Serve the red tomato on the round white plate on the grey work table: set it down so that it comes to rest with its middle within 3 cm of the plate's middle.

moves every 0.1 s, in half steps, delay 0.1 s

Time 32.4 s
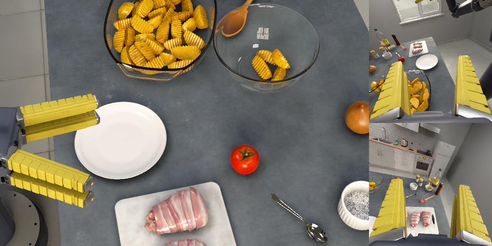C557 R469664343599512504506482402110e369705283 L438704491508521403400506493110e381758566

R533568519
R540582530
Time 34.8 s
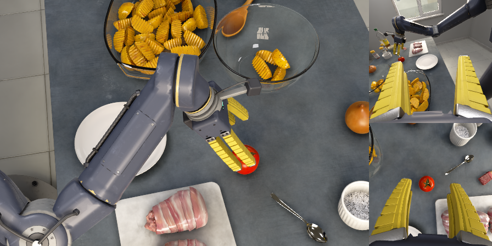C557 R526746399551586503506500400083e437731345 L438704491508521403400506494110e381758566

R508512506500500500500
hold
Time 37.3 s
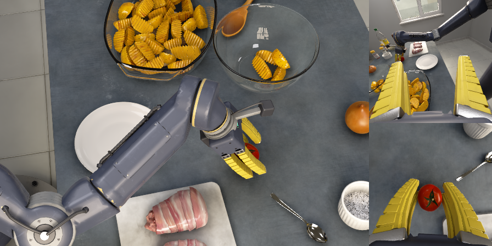C557 R531761401551586503506500400053e436737350 L438704491508521403400506494110e381758566

R464436506500500500500
R475460504
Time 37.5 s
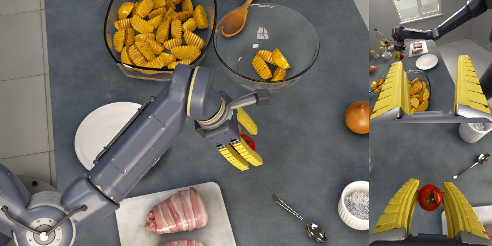C557 R527754402551586503506500400053e436736348 L438704491508521403400506494110e381758566

R492486501
hold
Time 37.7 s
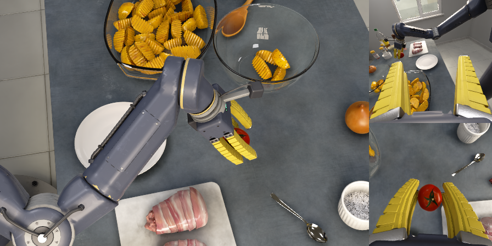C557 R526752402551586503506500400053e436735348 L439704491508521403400506494110e381758566

hold
hold
hold
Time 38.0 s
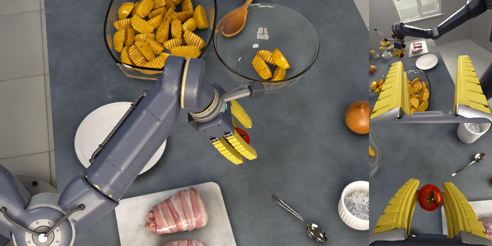C557 R526752402551586503506500400053e436735348 L438704491508521403400506494110e381758566

R469482505
R435466513
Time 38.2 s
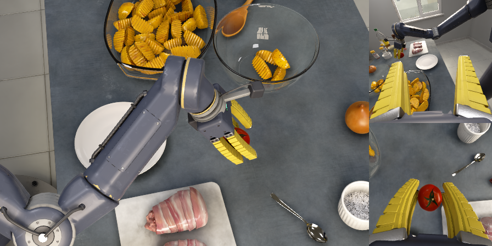C557 R523750403551586504506500400053e436735347 L439704491508521403400506493110e381758566

R411468518500500503500
R400480520498500506500e488496472
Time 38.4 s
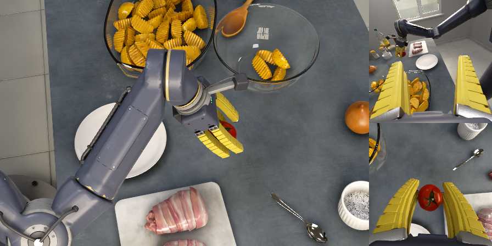C557 R514747405551586504506501400053e434734343 L438704491508521403400506494110e381758566

R395488521498500506500e488494472
R395494521500500507500e490486469
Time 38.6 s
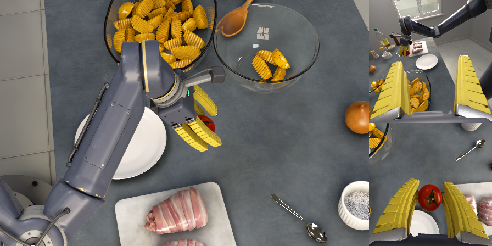C557 R502745407550586503506500400053e433734340 L438704491508521403400506494110e381758566

R392502522e493482471
R393508523500500507500e494482474
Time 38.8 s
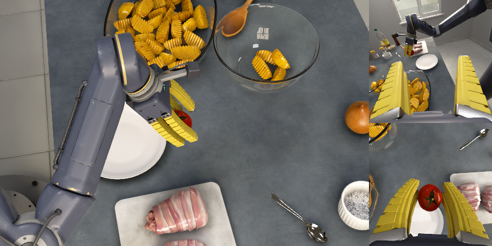C557 R490745409549587503506500400053e432733337 L438704491508521403400506494110e381758566

R397520521e495488479
R406534519500500507500e490498486
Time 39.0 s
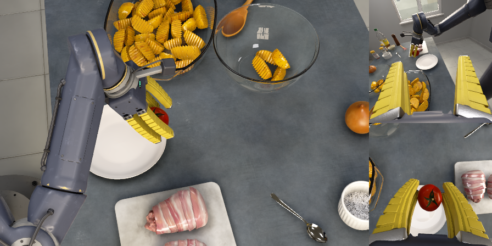C557 R479747412548588503506500400053e431732334 L438704491508521403400506494110e381758566

R424548515e483518493
R446556511e474536499
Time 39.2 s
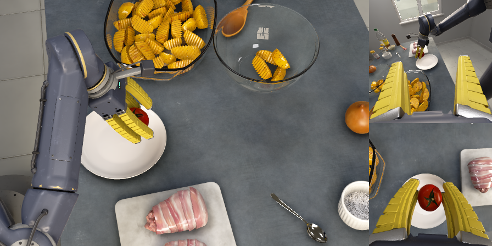C557 R469754414546589503506500400053e429733334 L438704491508521403400506494110e381758565

R468558507e469544503
R483554503e468544504
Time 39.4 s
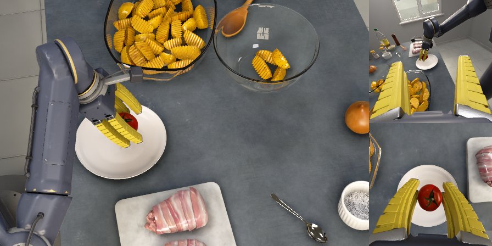C557 R467758414546589503506500400053e426738334 L438704491508521403400506494110e381758565

R493542500e473536503
R497528500
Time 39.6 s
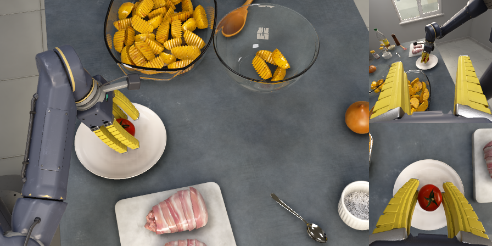C557 R466764414545589503506500400053e422743334 L438704491508521403400506493110e381758566

R500514500
R500504500
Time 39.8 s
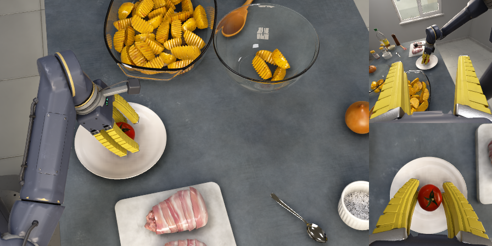C557 R466765414545589503506500400053e421744334 L438704491508521403400506493110e381758566

hold
hold
R500500500499500502529
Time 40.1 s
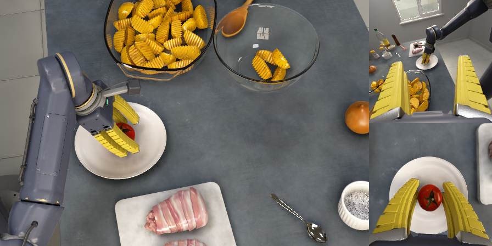C557 R466765414546589503506500400053e421744334 L438704491508521403400506494110e381758566

hold
R500500500500500500500
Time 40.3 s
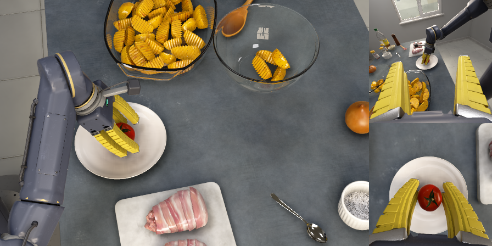C557 R466765414545589503506500400053e421744334 L438704491508521403400506494110e381758566

hold
hold
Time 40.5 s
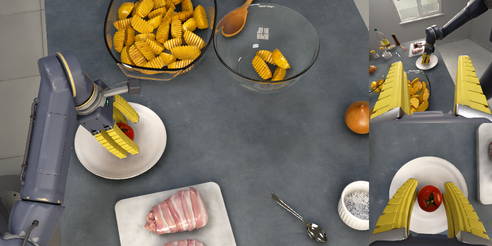C557 R466765414545589503506500400072e421744334 L438704491508521403400506494110e381758566

hold
R497486500
